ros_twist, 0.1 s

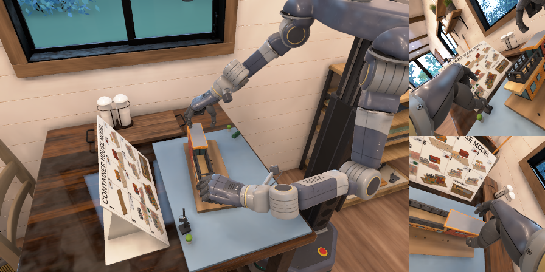R 485 -113 213, -2 -3 -100, 93 -37 0, 68, tips 15 5 125, 24 88 126, 6 88 125, -10 40 66, -21 39 60. L 561 179 168, 33 -45 -83, -65 53 -55, 32, tips 15 -15 124, 15 -81 126, 6 -43 74, -10 -40 66, -22 -39 60. Base. Camera 750 673 787, -26 -75 -61, -95 33 1

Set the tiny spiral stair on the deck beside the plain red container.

right_twist: {linear: {x: 0.000, y: 0.000, z: 0.000}, angular: {x: 0.00, y: 0.00, z: 0.00}}
right_gripper: {position: 0.068}
right_thumb: {thumb_x: 0.000, thumb_y: 0.000, thumb_z: 0.000}
right_index: {index_x: 0.000, index_y: 0.000, index_z: 0.000}
right_middle: {middle_x: 0.000, middle_y: 0.000, middle_z: 0.000}
right_ring: {ring_x: 0.000, ring_y: 0.000, ring_z: 0.000}
right_little: {little_x: 0.000, little_y: 0.000, little_z: 0.000}
left_twist: {linear: {x: 0.069, y: 0.046, z: -0.012}, angular: {x: -0.01, y: 0.36, z: 0.62}}
left_gripper: {position: 0.028}
left_thumb: {thumb_x: 0.000, thumb_y: 0.000, thumb_z: 0.000}
left_index: {index_x: 0.000, index_y: -0.011, index_z: -0.002}
left_middle: {middle_x: 0.000, middle_y: 0.000, middle_z: 0.000}
left_ring: {ring_x: 0.000, ring_y: 0.000, ring_z: 0.000}
left_little: {little_x: 0.000, little_y: 0.000, little_z: 0.000}
cmd_vel: {linear: {x: 0.000, y: 0.000}, angular: {z: 0.00}}
